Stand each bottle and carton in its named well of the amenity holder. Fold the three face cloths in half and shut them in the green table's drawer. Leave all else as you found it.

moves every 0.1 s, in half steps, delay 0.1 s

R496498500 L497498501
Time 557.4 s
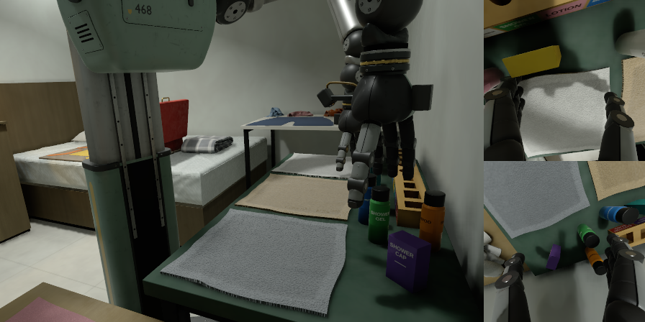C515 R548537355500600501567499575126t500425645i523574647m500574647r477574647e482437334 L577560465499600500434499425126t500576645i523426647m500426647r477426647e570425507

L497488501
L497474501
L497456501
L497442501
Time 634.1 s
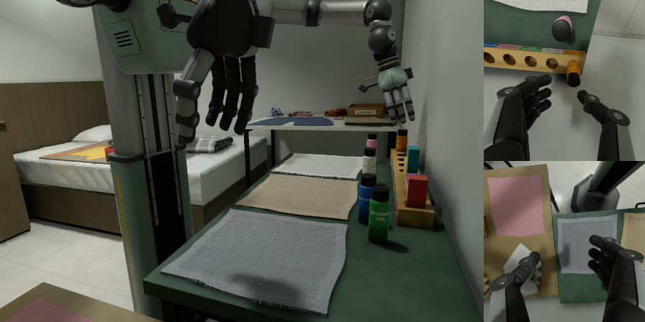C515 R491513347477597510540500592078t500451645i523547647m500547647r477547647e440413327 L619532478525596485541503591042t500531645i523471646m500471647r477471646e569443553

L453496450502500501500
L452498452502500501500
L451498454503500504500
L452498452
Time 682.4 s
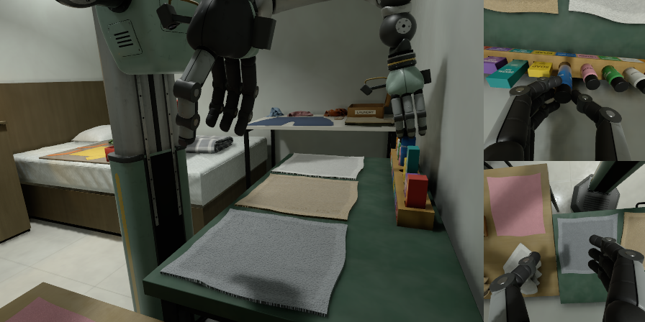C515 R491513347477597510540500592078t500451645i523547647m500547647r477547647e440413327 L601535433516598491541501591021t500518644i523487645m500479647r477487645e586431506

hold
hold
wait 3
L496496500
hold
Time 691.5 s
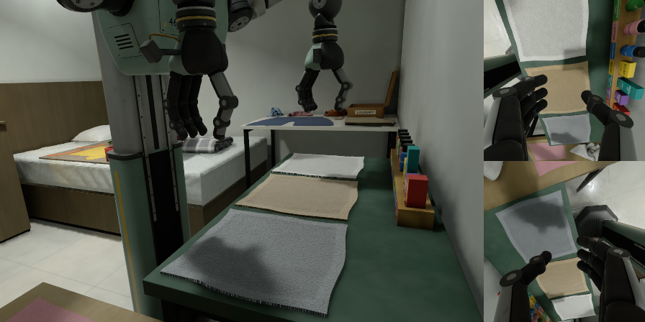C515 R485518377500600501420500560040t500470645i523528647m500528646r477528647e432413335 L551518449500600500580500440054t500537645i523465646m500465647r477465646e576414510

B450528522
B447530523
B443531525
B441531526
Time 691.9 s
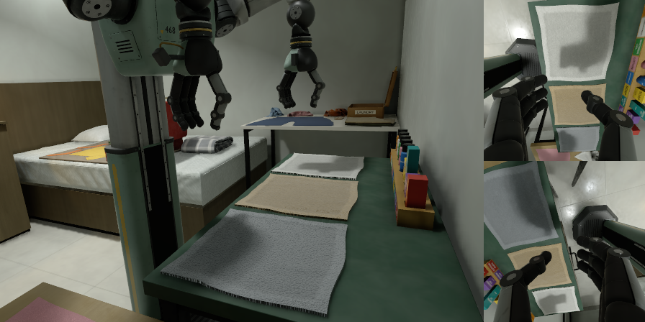C515 R481518403500600500416500554040t500470645i523528647m500528647r477528647e431413357 L542518480500600500584500446054t500537645i523465646m500465647r477465646e564414540

B442531525
B443532525
B446530524
B451527522
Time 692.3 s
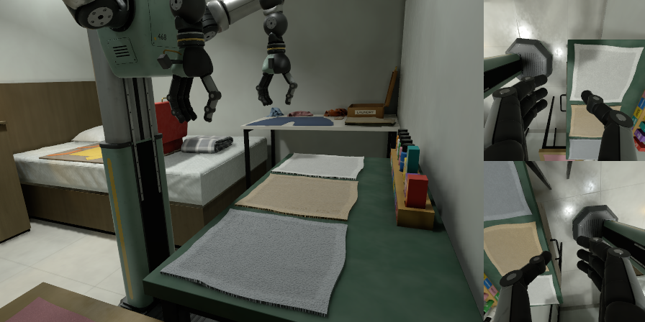C515 R474518433500600500412500547040t500470645i523528647m500528646r477528647e428413383 L529518514500600500588500453054t500537645i523465646m500465647r477465646e545414576

B455525520
B462521516
B468518514
B477513510
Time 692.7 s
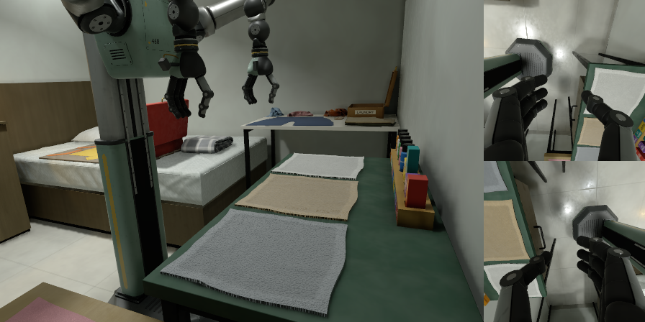C515 R467518455500600500409500542040t500470645i523528647m500528646r477528647e424413403 L517518539500600500591500458054t500537645i523465646m500465647r477465646e530414602

B486508506
hold
hold
hold
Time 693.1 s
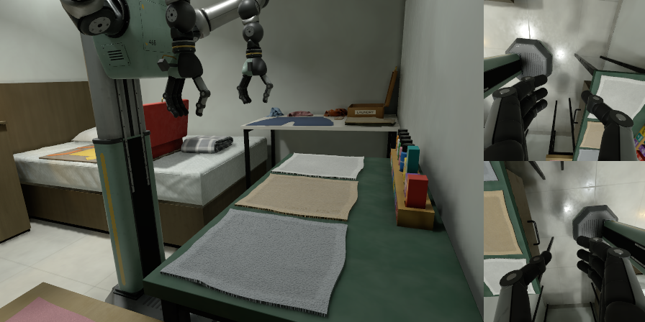C515 R465517460500600500409500541040t500470645i523528647m500528646r477528647e422413410 L514518545500600500591500459054t500537645i523465646m500465647r477465646e524414611

hold
hold
hold
hold
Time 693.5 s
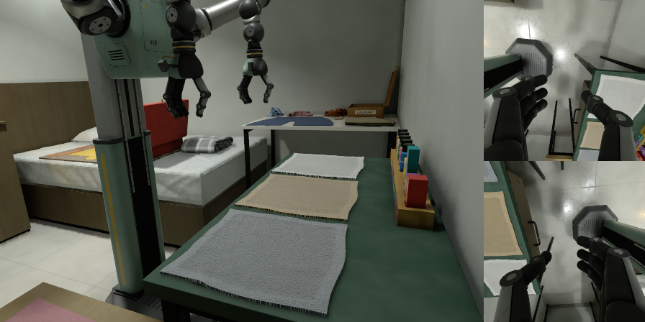C515 R465518460500600500409500541040t500470645i523528647m500528647r477528647e422413409 L514518544500600500591500459054t500537645i523465646m500465647r477465646e524414611

hold
hold
hold
R502512501498500495500t500502500i500498500m500498500r500498500
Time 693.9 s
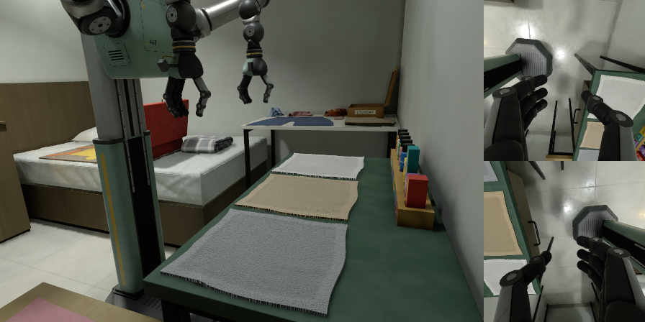C515 R466518460500600500409500541040t500470645i523528647m500528647r477528647e422413409 L514518544500600500591500459054t500537645i523465646m500465647r477465646e524414611

R507526504495500488500i500499500m500499500r500499500e514528494
R512542504491500482500t500505499i500497500m500498500r500497500e523548489
R517554502491500478500t500502500i500498500m500498500r500498500e528548494
R520560501489500477500t500503500e533550496
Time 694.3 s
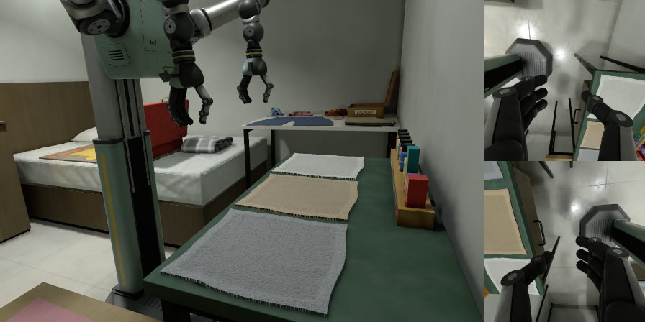C515 R468525460510599496409511541036t500473645i523526647m500527646r477526647e425419408 L514518545500600500591500459054t500537645i523465646m500465647r477465646e524414611

R519560503487500476500t500500501e534568494
R519560503488498474500
R519562503488498474500t500499500e527574500
R517560502488500474500e521584499
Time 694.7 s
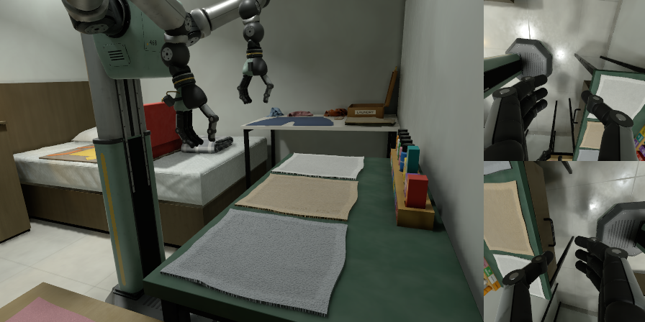C515 R474539460527595488413530538034t500473645i523525647m500525646r477525647e432432408 L514518545500600500591500459054t500537645i523465646m500465647r477465646e524414611

R519562503488500474500e516586499
R521560503490498475500e495586497
R518562504490498475500e479588497
R513548500490500479500e479564497
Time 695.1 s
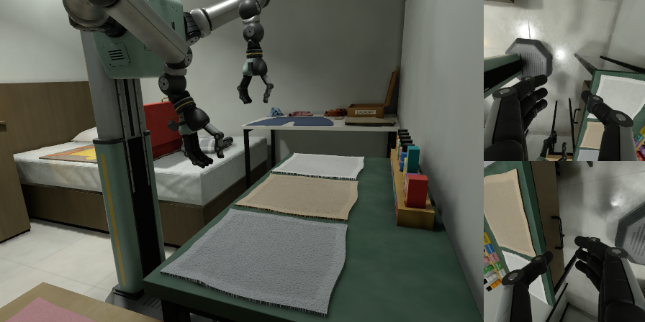C515 R479552460544588481420548535034t500473645i523525647m500525646r477525647e435450408 L514518545500600500591500459054t500537645i523465646m500465647r477465646e524414611

R511540501493500483500e472542493
R510536503495500484500e473526496
R507530504495500487500e496508503
R507522504496500489500e531488513
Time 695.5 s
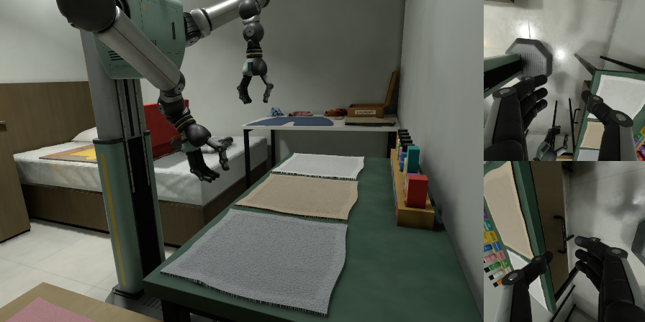C515 R482562460555580476427560533034t500473645i523525647m500525646r477525647e431461407 L514518545500600500591500459054t500537645i523465646m500465647r477465646e524414611

R510516503495498491500e543484517
R510516503497498492500e522502511
R507518504497500492500e502524505
R505518507497498492500e484554505
